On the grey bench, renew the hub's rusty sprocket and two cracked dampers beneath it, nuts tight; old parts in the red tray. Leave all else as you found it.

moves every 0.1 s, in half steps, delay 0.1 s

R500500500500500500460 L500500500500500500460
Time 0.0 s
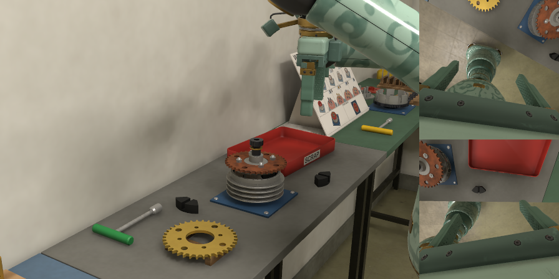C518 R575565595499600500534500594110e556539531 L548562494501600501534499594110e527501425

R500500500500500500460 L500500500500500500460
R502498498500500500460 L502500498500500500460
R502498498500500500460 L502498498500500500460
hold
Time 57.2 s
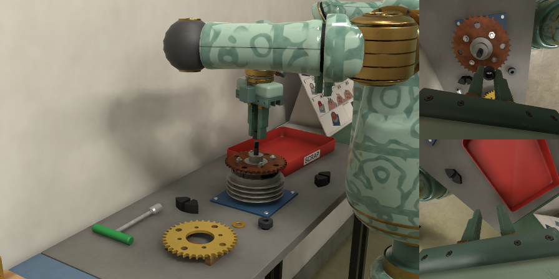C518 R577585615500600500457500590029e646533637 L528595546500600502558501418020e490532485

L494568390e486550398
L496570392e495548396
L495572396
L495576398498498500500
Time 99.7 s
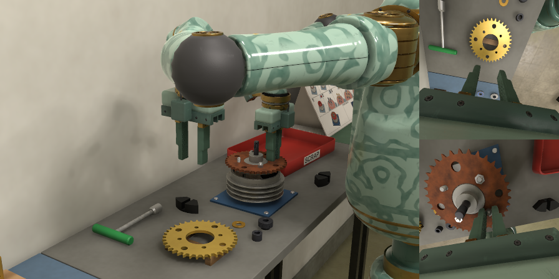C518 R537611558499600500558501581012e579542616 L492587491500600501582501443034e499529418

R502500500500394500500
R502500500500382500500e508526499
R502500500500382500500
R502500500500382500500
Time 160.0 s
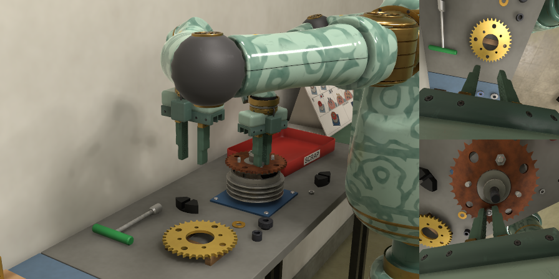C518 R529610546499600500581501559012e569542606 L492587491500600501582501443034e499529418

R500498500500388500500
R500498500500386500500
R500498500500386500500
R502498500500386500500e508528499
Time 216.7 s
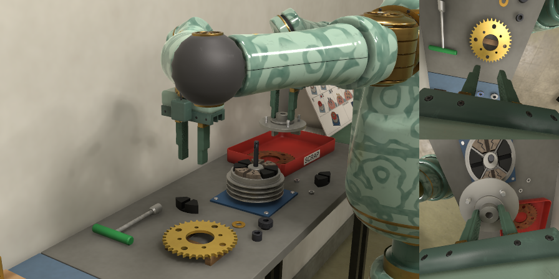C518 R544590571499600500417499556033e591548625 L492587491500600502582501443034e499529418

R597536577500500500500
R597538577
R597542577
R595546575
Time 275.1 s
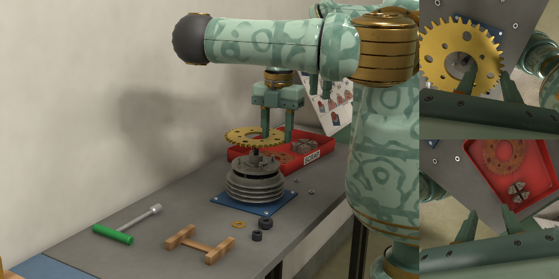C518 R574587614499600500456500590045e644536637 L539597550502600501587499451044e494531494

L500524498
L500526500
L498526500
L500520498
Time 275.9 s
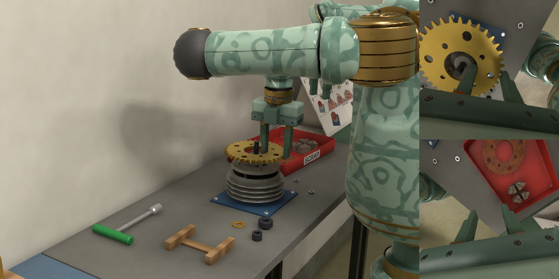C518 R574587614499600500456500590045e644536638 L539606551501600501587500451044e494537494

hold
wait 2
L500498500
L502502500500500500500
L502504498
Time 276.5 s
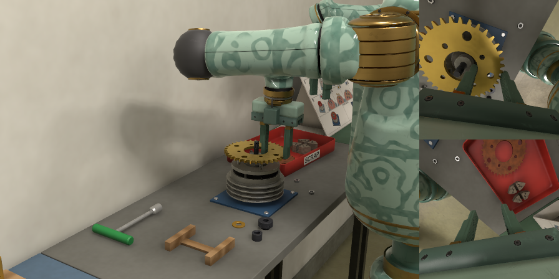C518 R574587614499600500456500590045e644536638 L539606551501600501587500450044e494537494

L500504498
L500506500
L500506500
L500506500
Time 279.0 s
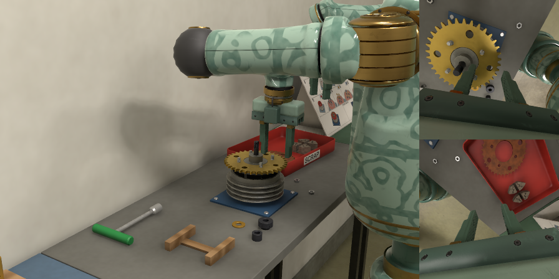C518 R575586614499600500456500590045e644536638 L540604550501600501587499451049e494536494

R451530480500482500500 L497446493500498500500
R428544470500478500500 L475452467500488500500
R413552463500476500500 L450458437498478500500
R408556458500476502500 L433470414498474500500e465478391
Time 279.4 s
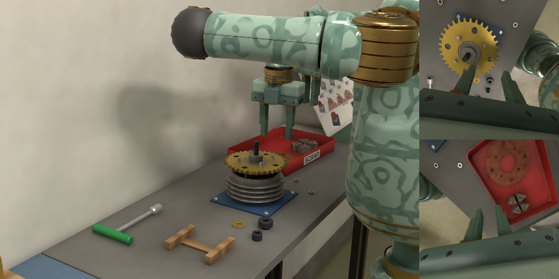C518 R565592611500600500446500584023e633540638 L538593548501600501589500454049e492527491

R406560458502476502500 L427480405500472500500
R407562462502476502500 L425488402500472500500
R409564463500476502500 L423492400498472500500
R409566463500476502500 L422494398498472500500
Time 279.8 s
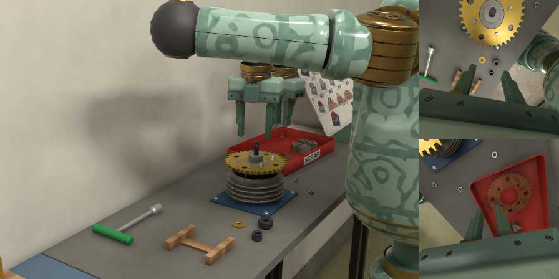C518 R545605603500600500432500573023e612550633 L523588529501600502596500472049e487523466

R413566463502476502500 L424494398498474500500
R426566467502476502500 L424496398498474502500
R443564476500478502500 L425498402498472502500
R468554487500486502500 L435498414498472500500
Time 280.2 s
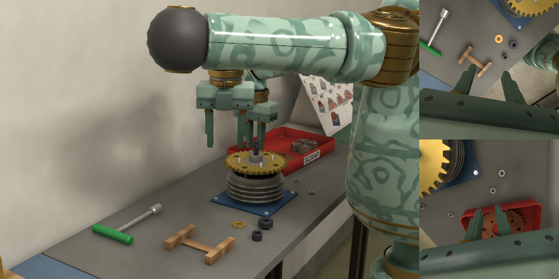C518 R528619595500600500420500560023e595560622 L506587509501600502600499491049e490523437

R488540496 L445498426498472500500
R500526502 L459500444498472502500
R502516502 L472500461498476502500
R500508500 L485500479498484502500
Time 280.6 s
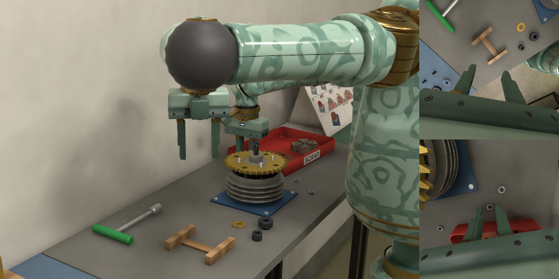C518 R523629593500600500417500555023e592565617 L494587493501600501599499512049e497525420

hold
hold
hold
hold
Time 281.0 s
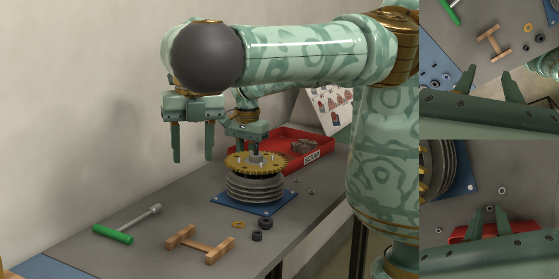C518 R523630593500600500417500555023e592566617 L492587491500600501598500519049e498525418

hold
R502498502
hold
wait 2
R502508502
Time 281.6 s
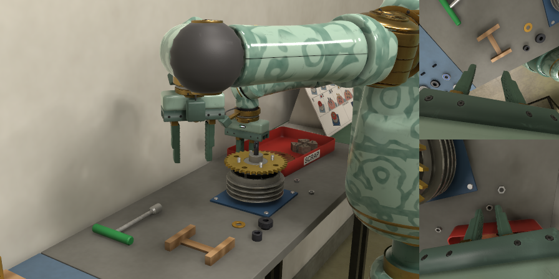C518 R523630594499600500417500555023e592566617 L492587491500600500598500519049e498525418

R501516504
R502524502
R502526500
R502522498
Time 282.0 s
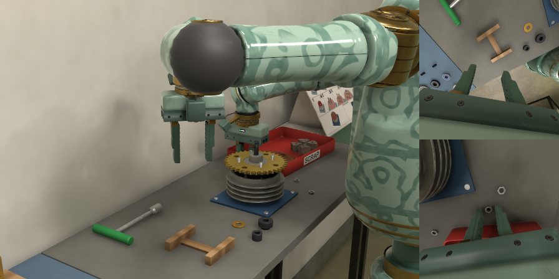C518 R523633594500600500417500555023e592567616 L492587491500600500598500519049e498525418

R500512500502500502500
R500506500
R502502500500500500486
hold
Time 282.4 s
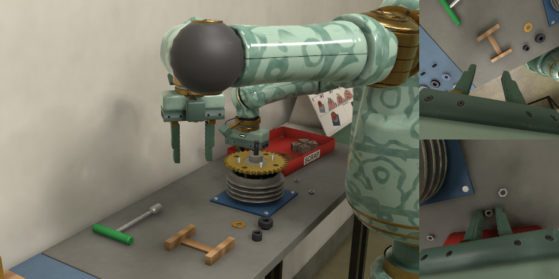C518 R523636594499600500417499555022e593569616 L492587491500600500598500519049e498525418

hold
hold
R500498500500500500497
R500498500500500500505
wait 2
R500478498
R500458498500494500500
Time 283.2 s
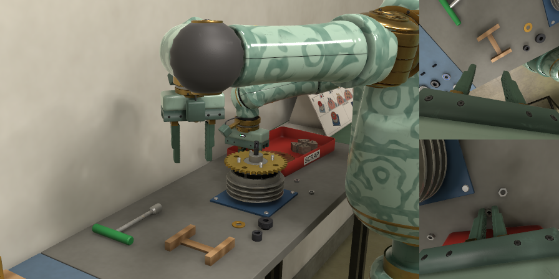C518 R524636594499600500417499555012e593569616 L492587491500600500598500519049e498525418

R499446494500456500500
R498444486500416500500
R496440475500396500500
R496440465500394500500
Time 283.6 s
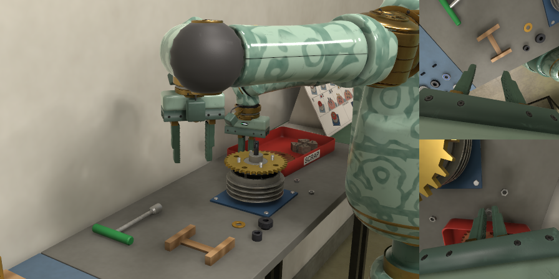C518 R523626593499600500404499527012e592564618 L492587491500600500598500519049e498525418

R493442456500394500500
R492444452500392500500
R490446450502392500500e470490483
R490450448502392500500e469494481
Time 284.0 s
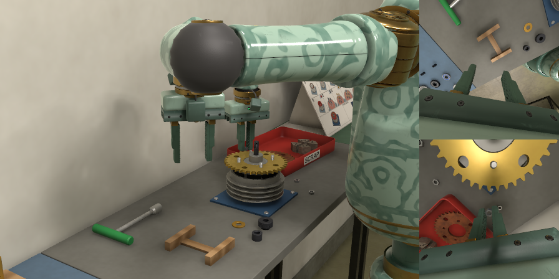C518 R522614584499600500413499450012e587560617 L492587491500600500598500519049e498525418

R491452446500394500500e467492476
R491454444500394500500
R489456441500394500500
R489460441500392500500
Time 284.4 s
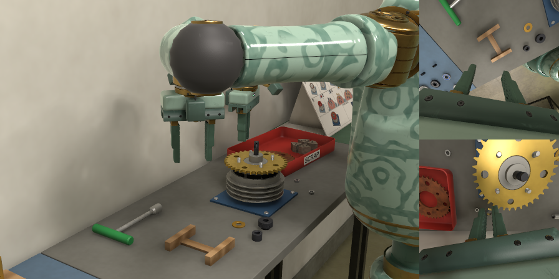C518 R520603573499600500475500403012e581558612 L492587491500600500598500519049e498525418

R490462440500392500500
R492466440500392500500e466504458
R493482446500392500500e473518455
R493500456500400500500e483528457
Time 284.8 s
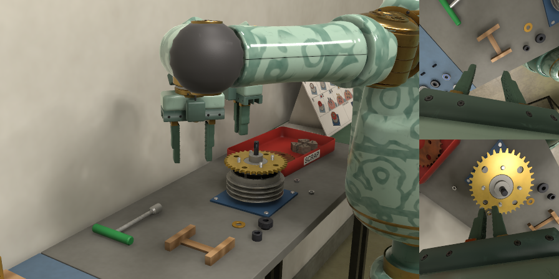C518 R518595560499600500551501414012e573557605 L492587491500600500598500519049e498526418

R496524475500438500500e497536467
R499540492e510540479
R502544500500498500500
R502536500
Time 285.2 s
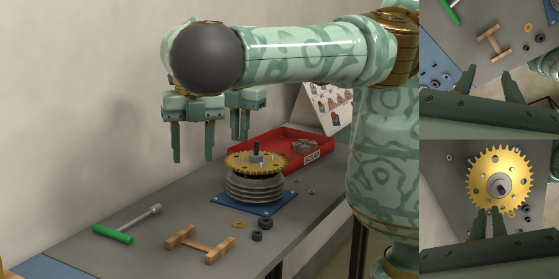C518 R516598554499600500585501447012e572564598 L492587491500600501598500519049e498526418

R500524500
R500516500
hold
hold
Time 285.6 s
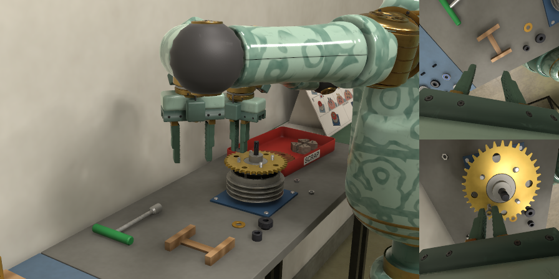C518 R516605554499600500585501447012e574568596 L492587491500600500598500519049e498526418

hold
R500502500
R500506500
R500508500
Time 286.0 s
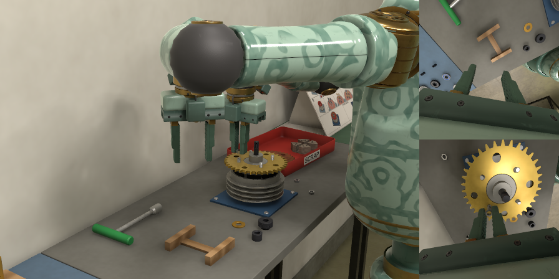C518 R516606554499600500585501447012e574569596 L492587491500600500598500519049e498526418

R500508500
R500508500
R502508498
R502508498
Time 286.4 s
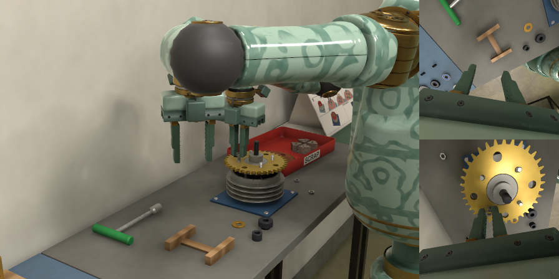C518 R516608554499600500585501447012e574570595 L492587491500600500598500519049e498526418

R502510500
R500510500
R500508500
R500506500
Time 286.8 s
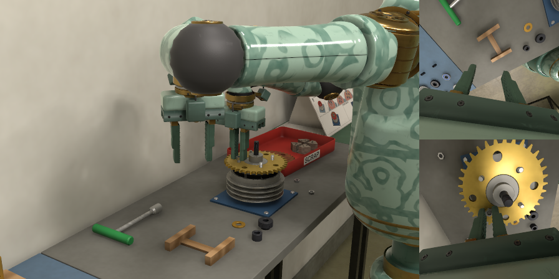C518 R516610554499600500585501447012e575572594 L492587491500600500598500519049e498526418

hold
R500500500
hold
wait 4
R500500500500548500500
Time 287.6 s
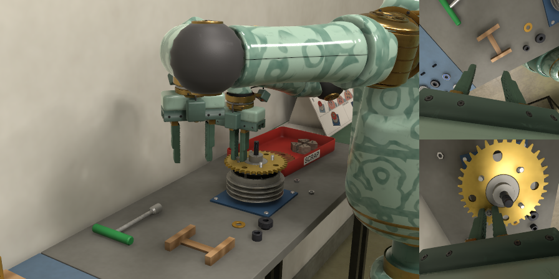C518 R516610554499600500585501447012e575572594 L492587491500600500598500519049e498526418

R500500500500596500500
R500500500500616500500
R500500500500618500500e496484512
R500500500500618500500
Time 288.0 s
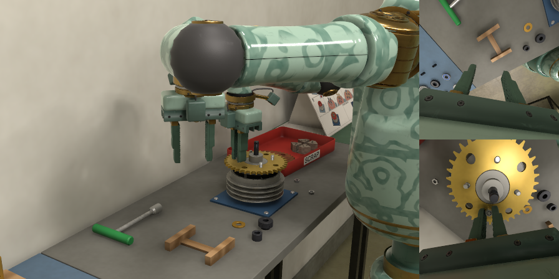C518 R516610554499600500545500411012e574569596 L492587491500600500598500519049e498526418

R500500500500618500500
R500500500500618500500e496484510
R500500500500618500500
R500500500500618500500
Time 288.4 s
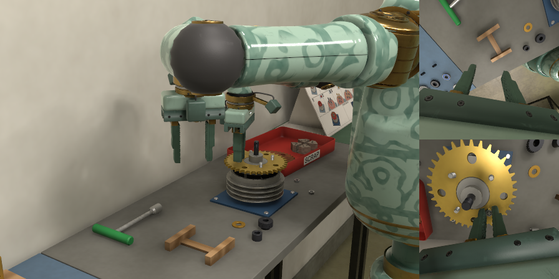C518 R516610554499600500461500408012e574565599 L492587491500600500598500519049e498526418

R500500500500618500500
R500500500500618500500e495484507
R500500500500618500500
R500500500500618500500
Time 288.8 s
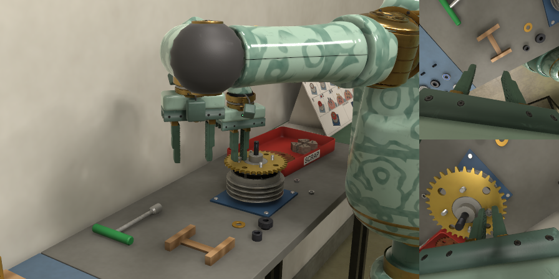C518 R516610554499600500404499471012e572561601 L492587491500600500598500519049e498526418

R500500500500618500500
R500500500500620500500e497482506
R500498500500618500500
R500498498498618500500
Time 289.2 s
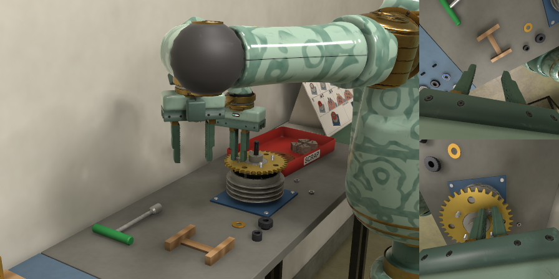C518 R516610554499600501411499545012e571557602 L492587491500600500598500519049e498526418

R500498498498618500500
R500498500500618500500e495482503
R500498500500618500500
R500498500500618500500
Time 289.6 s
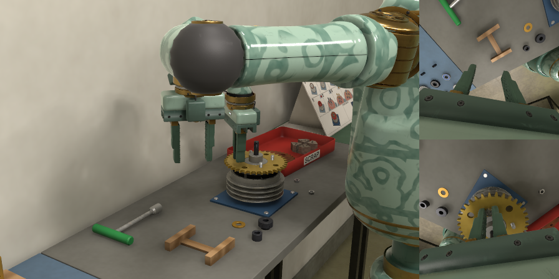C518 R516610554499600500487500599012e570552603 L492587491500600500598500519049e498526418

R500498500500618500500
R500498498500620500500
R500498498500612500500e496482501
R500498500500570502500
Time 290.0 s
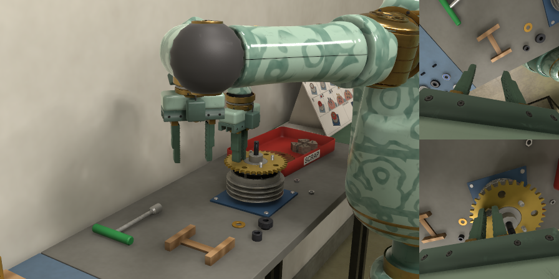C518 R516611554500600500567500574012e569547604 L492587491500600500598500519049e498526418

R500498500500526502500
hold
R500498500500500500500
hold
R500498500500500500510
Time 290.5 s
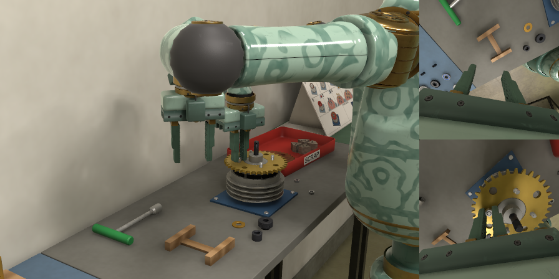C518 R516611554499600500587501549012e569546604 L492587491500600500598500519049e498526418

R500498500500500500509
hold
hold
R502500498500492500500
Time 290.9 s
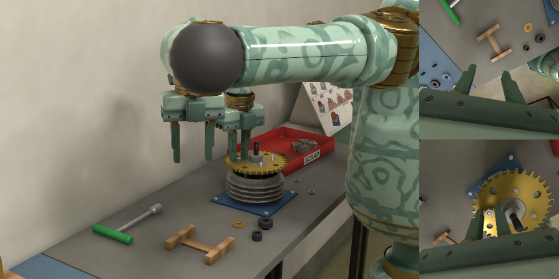C518 R516610554499600500587501549021e569546604 L492587491500600500598500519049e498526418

R502500498500452500500
R502500500500408500500
R500500500500384500500
R500500500500380500500
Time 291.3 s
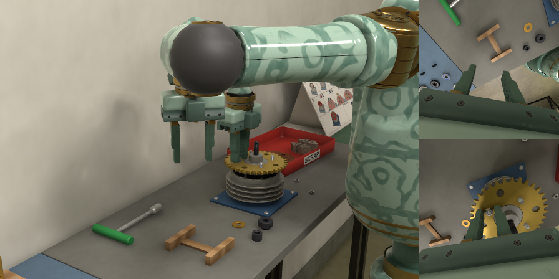C518 R516610554499600500557500582021e569548604 L492587491500600500598500519049e498526418

R500500500500382500500
R502498500500382502500e507526497
R502498500500382500500
R502500500502382500500
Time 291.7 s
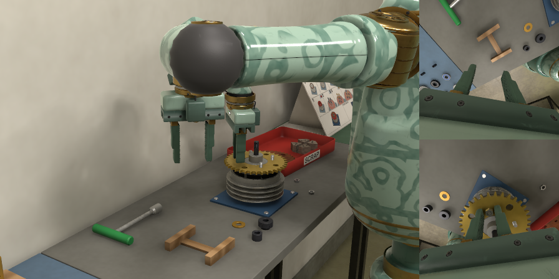C518 R516610554499600500473500596021e570553603 L492587491500600500598500519049e498526418

R500500500502380500500
R500500500500380500500
R500498500500382500500e507526493
R502500500500382502500
